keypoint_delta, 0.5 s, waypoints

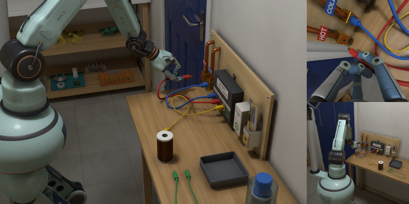R 89 834 1521, 70 71 9, -69 70 -15, 15, tips 0 26 110, 11 3 149, -9 3 149. Base. Camera 920, -2 53 85, 100 3 0

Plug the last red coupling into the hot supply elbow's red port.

R520514507502497492524479501t500500501i488500496m510497495 B500500500
